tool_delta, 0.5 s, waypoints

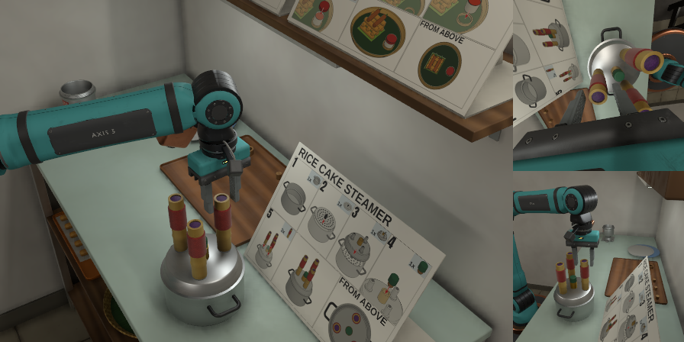R -74 722 898, 0 100 0, -81 0 -59, 50. Camera 968, -1 59 81, 100 1 0

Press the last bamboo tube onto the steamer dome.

R492522447500500500500
